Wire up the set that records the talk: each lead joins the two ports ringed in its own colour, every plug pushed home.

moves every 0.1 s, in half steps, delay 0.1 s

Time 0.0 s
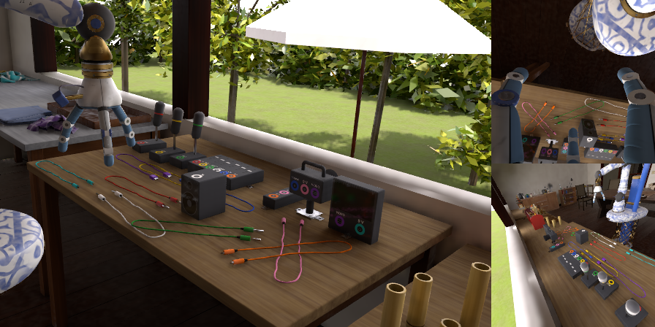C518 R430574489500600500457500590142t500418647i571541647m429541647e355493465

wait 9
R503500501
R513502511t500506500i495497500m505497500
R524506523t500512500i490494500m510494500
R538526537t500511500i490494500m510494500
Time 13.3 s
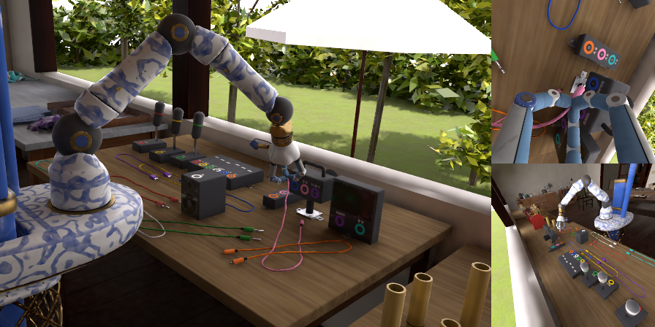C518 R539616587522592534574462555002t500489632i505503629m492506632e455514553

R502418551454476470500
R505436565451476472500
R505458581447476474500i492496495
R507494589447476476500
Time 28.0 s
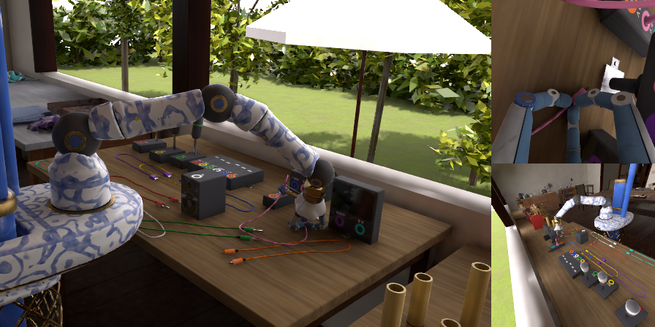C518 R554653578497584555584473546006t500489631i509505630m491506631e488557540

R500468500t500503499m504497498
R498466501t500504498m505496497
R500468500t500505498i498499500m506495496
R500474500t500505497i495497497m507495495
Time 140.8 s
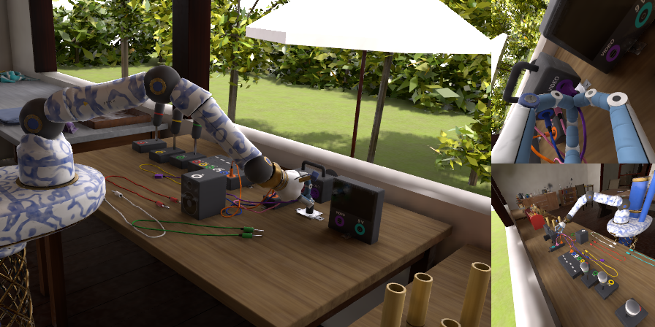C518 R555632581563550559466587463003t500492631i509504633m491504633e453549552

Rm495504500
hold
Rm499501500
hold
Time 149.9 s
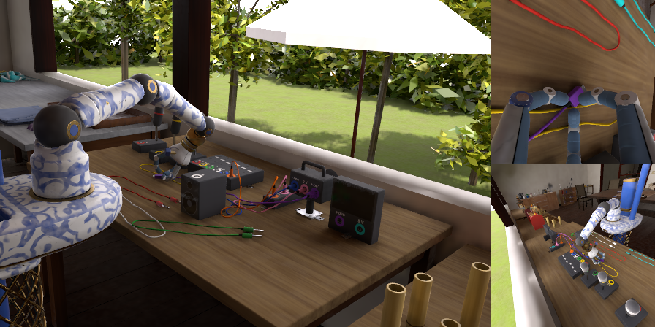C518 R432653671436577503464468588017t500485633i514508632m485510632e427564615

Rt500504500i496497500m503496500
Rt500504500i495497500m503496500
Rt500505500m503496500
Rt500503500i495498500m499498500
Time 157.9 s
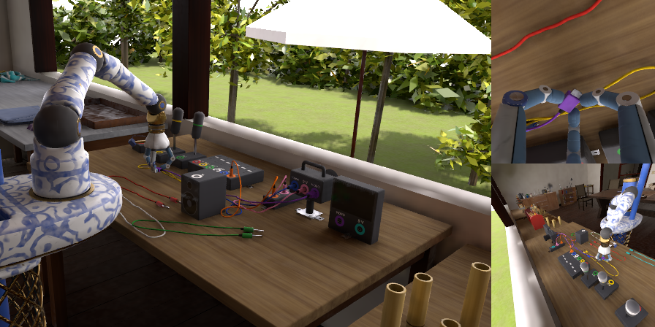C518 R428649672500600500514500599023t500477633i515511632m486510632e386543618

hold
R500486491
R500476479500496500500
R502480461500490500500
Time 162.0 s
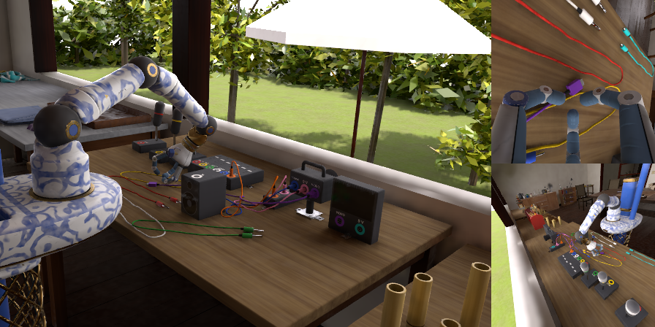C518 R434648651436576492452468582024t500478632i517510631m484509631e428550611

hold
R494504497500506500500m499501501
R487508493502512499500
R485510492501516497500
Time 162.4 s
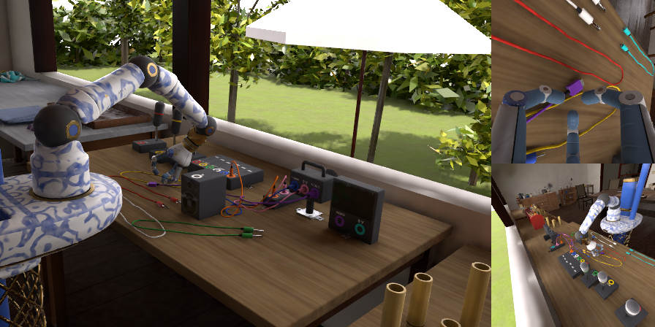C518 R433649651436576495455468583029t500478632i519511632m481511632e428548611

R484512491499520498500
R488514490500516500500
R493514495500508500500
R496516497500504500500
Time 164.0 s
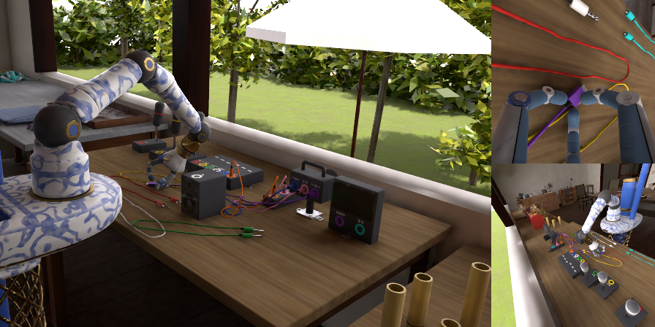C518 R430653649437578503466469589020t500483633i516510633m485510633e426546610

Rt500504500m504497500
Rt500504500i495497500m504497500
Rt500504500i495497499m504497500
Rt500499500i495497499m504497500
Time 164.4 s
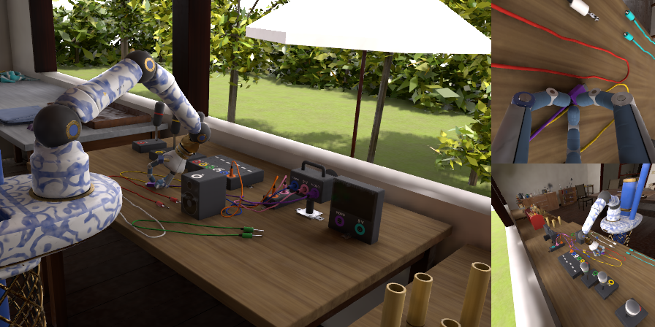C518 R430653649437577503466469589010t500488632i511506633m489508633e427546610

Rt500500499i499499499m501498499
Rt500504497i495497496m505496496
hold
R500502500t500505498i495497497
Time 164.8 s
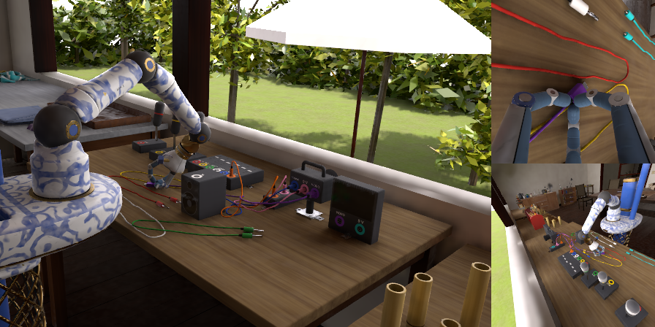C518 R429653649437577503466469589006t500488632i508505631m491506632e427546610

R498490501
R498476501i497498499m504497497
R500468500t500504497i496498498m505496496
R502466499t500505497m506495495
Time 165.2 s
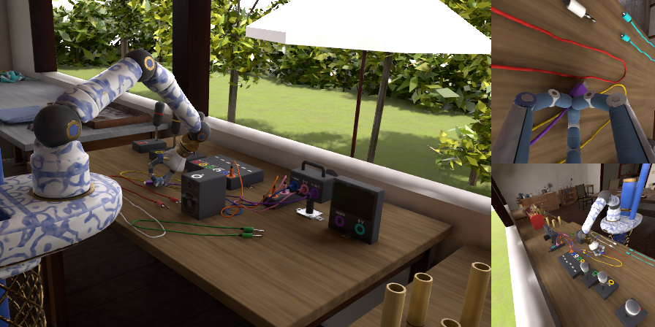C518 R429650649436577503466468588002t500490632i505503630m492506632e426543609

R500468500i495498497
R500474500
R500486500
R500496500
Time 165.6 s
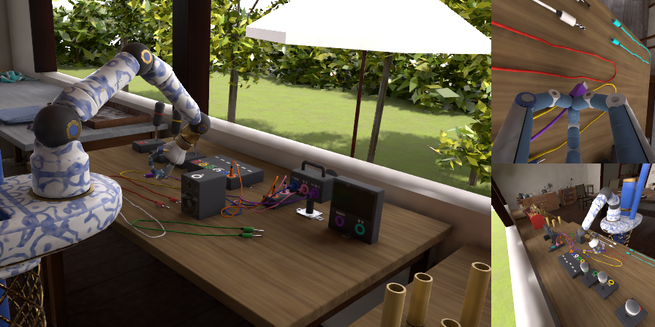C518 R429644649436577503466468588002t500490632i505503630m492506632e425540608

hold
hold
R510484497
R523468492499504498500
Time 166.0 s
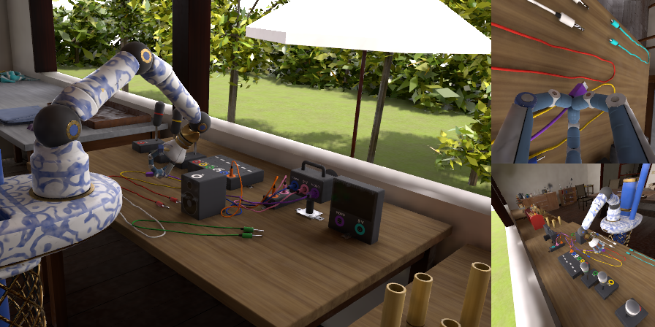C518 R430642649436577503466468588002t500490632i505503630m492506632e425539608

R539460484495510496500e511474478
R556460477494514494500
R573460472493520490500
R583458469489528488500
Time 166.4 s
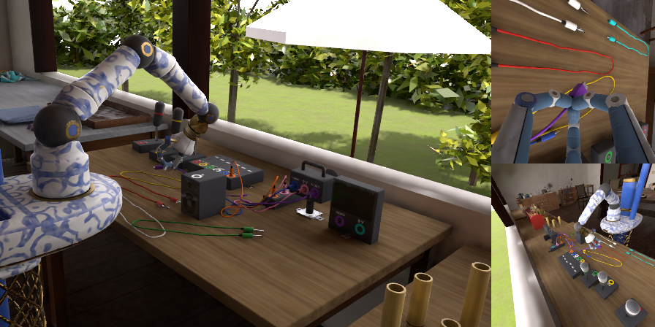C518 R443634645441581507475473593002t500490632i505503630m492506632e427533603

R585460468489532488500
R589462468490534485500
R589462466490536485500
R587462467490540485500t500506497i495497497m507495495
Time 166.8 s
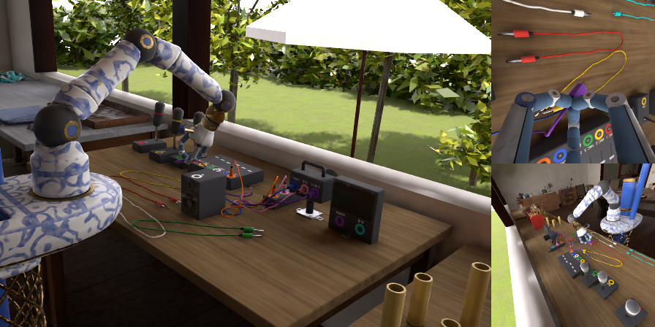C518 R463625638453587514498483599002t500490632i505503630m492506632e430529598

R590462465492544484500i496498497
R587464463493546483500i495497497
R586470456494548485500t500506496m508494494
R585478450497550486500t500507495i494496495m509493493
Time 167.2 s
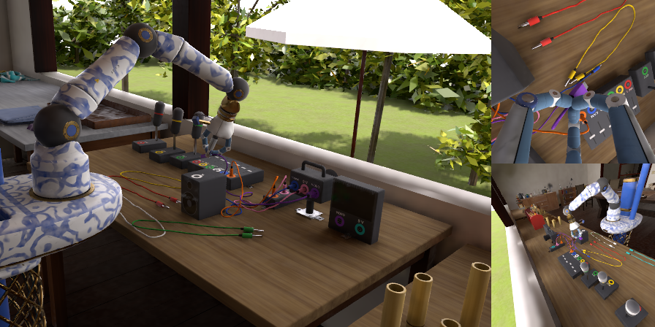C518 R483618630470593523531487594002t500490632i505503630m492506632e431525593

R582488442500552487500t500506496i494497496m508494494
R575496433500552487500t500507495i493496495m509493493
R569506425502552487500t500508495m510493492e512484471
R563514423505552488500i492495494m511492491
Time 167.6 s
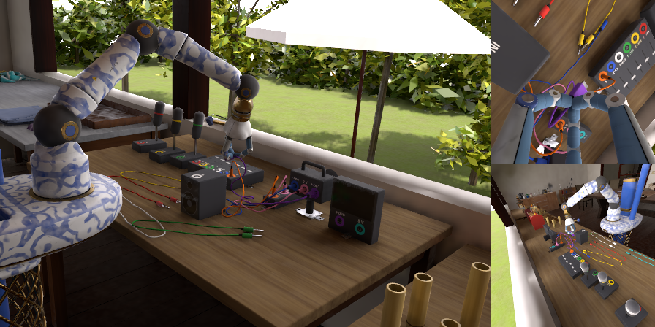C518 R501617616490594531564482575001t500490633i505503630m492506633e434523588

R560520420508554489500t500508494
R557522420510552490500
R558522417513552491500
R558522417514550492500
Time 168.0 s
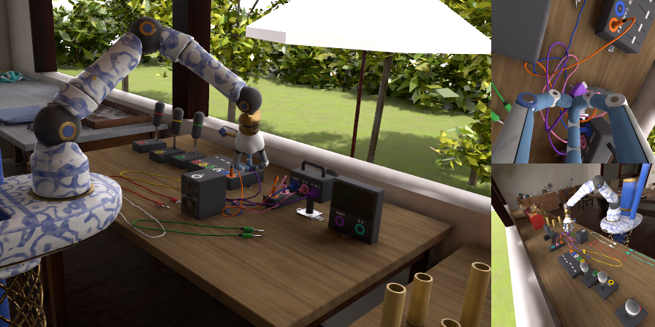C518 R515622598511592539587472541001t500490633i505503630m492506633e439522581

R557522420517548493500
R557522420517546493500
R558524417518544495500
R557524420520540494500
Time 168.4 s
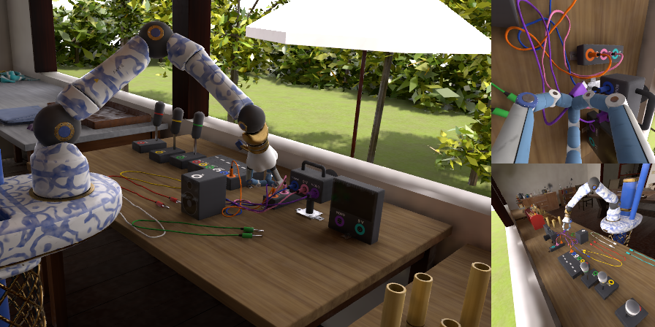C518 R529627580529585543594466504001t500490633i505503630m492506633e448525573

R558524421520536494500
R558524421520534496500
R560524422520532496500
R564528429519528497500
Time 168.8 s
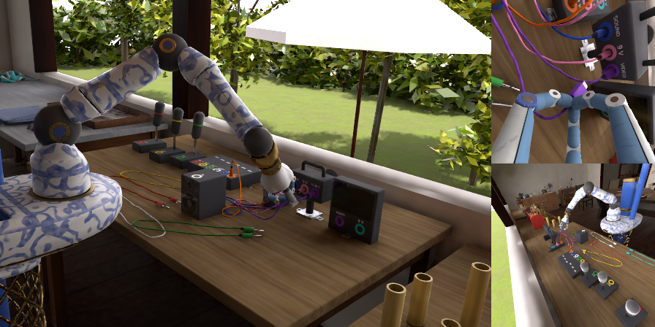C518 R543632562543577546590466473001t500490633i505503630m492506633e458533562

R570536449516524496500
R577544470514520497500
R574546499510510497500
R566544521
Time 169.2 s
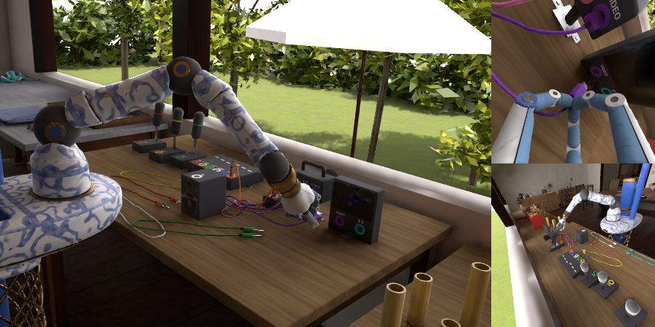C518 R559641555551572547585469457001t500490633i505503630m492506633e468548554

R549534528
R530522527499500498500
R514512518
Rt500507495i493496495m510493492
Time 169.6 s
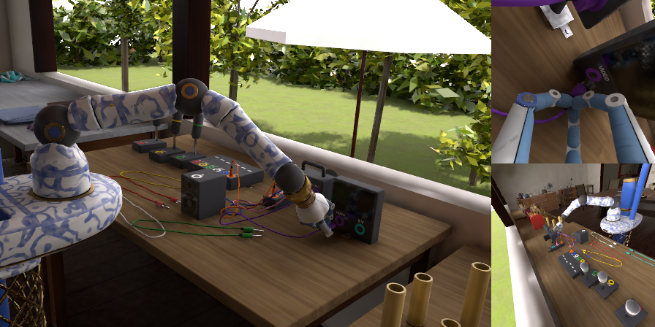C518 R567647559551572547585468457001t500490633i505503630m492506633e471557554

Rt500506496i495497497m508494494
hold
Ri495497496
hold
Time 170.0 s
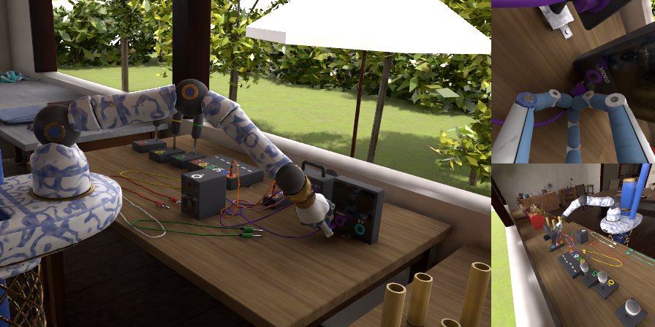C518 R567647560551572547584468457001t500490633i505503631m492506633e471557554

hold
R505498504499500498500
R511496508498500496500
R512496510498500496500
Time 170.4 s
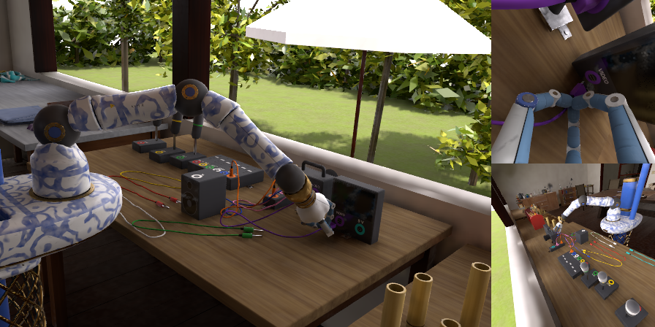C518 R568646560552572547584466457001t500490633i505503631m492506633e471558554

R509498509498500496500
R505498504
hold
hold
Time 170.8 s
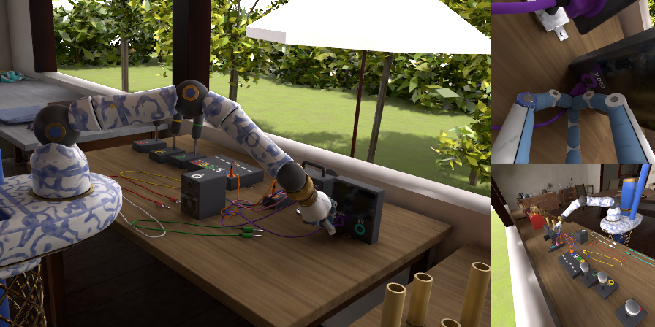C518 R569646562553571546584465458001t500490633i505503631m492506633e471558555

R500500500
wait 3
R502498504502498495500
R506498506502496490500
R505498504500498491500
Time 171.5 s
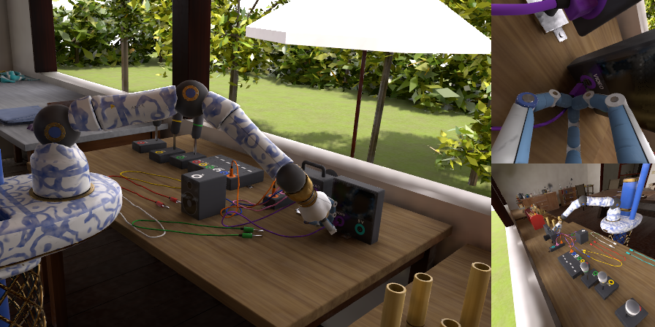C518 R570646562555569547583462459001t500490633i505503631m492506633e471558554

R505500504499498494500
R505502504
R503504501
R504504500
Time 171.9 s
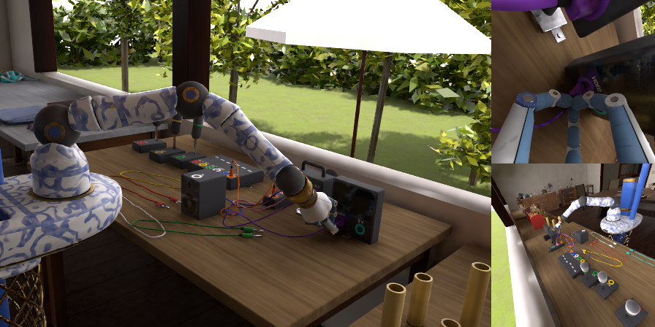C518 R571646563557567547582460460001t500490633i505503631m492506633e471559554

R504504500
R504504500
R505504502
R505500504
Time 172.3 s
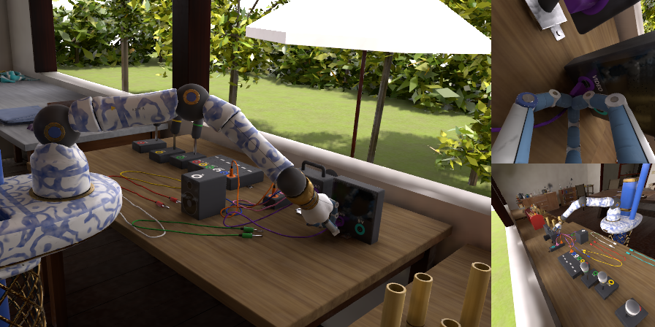C518 R572647563557568547582460460001t500490633i505503630m492506633e471561554

R504496507i494497496m509494493
R506496511t500508495i493496495m510493492
R509496513t500509494i492496494m511493491
R513498516i492495494
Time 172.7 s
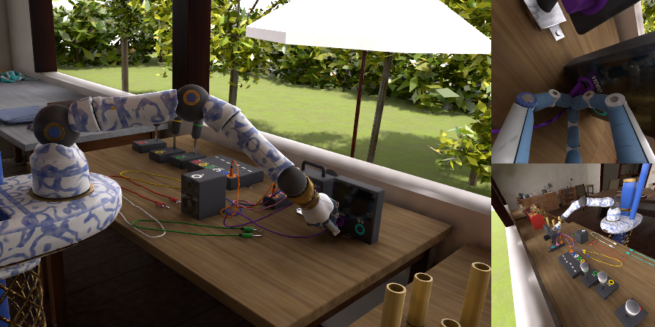C518 R572647563556568547582460460001t500490633i504502630m492505633e471561554

R517498518
R513500516
R508498511502500499500
hold
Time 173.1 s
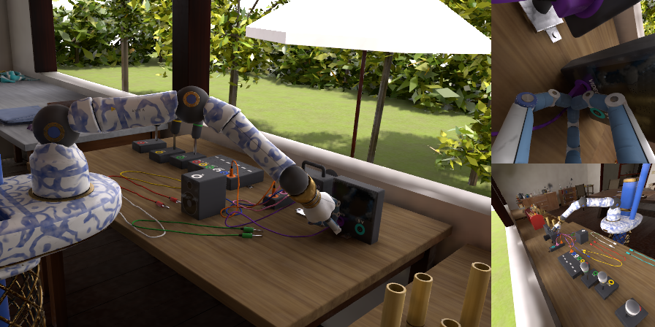C518 R573647564557568547582460459001t500489633i505502630m491505633e471562554

hold
R507502510504498495500
R507504510509498491500
R506504508513500486500
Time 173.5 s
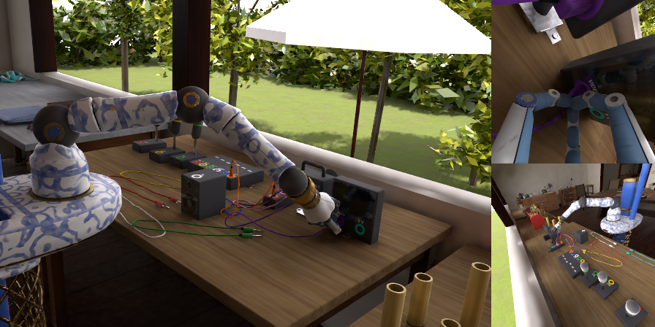C518 R573647565558564550581458459001t500489633i505502630m491505633e472562553

R506504506516500483500
R506504506515498485500
R506504508512498489500
R511504512507500492500
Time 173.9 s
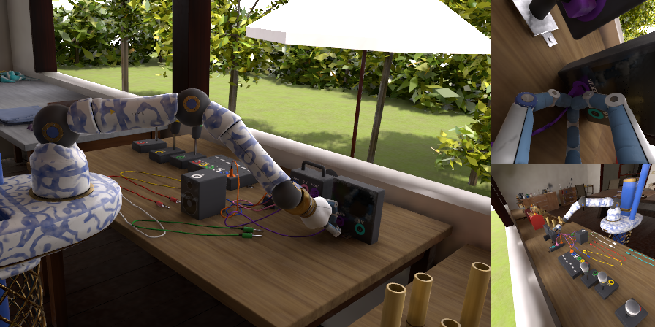C518 R573647565564552556577454455001t500489633i505502630m491505633e472563549

R518504517504500495500
R524502523
R529502530
R533502532
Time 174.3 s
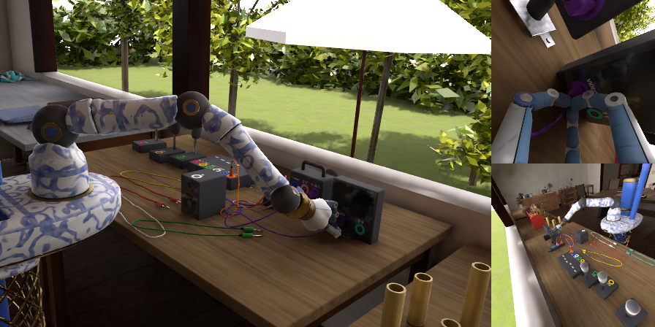C518 R574647565565551557576454454002t500488631i505501628m491504631e473565548

R535502536
R535504536
R506506503500500500500 B500500500
hold
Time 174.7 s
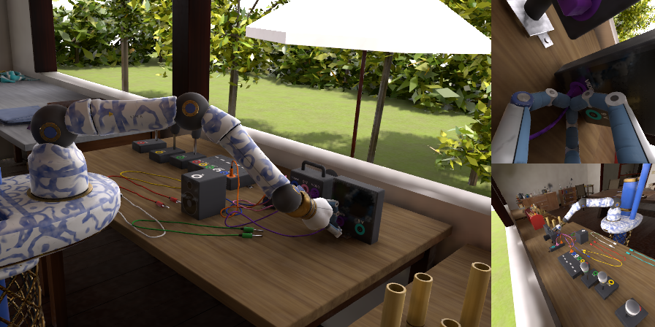C518 R574646565565551557576454454002t500488631i505501628m491504631e472564548

hold
hold
hold
hold
R514504509
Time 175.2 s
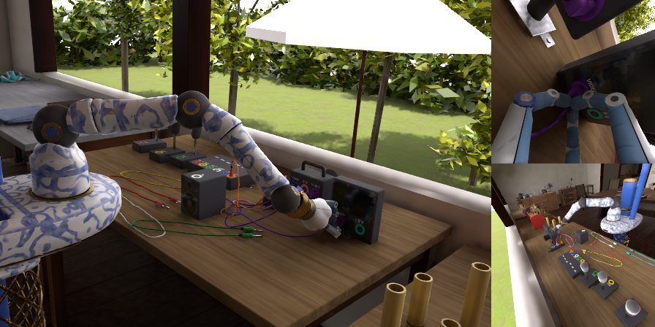C518 R574647565565551557576454454002t500489632i505501629m491504632e472564548

R515504510
R515504510
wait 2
R518504513
R522506515
R529506521
R534506525
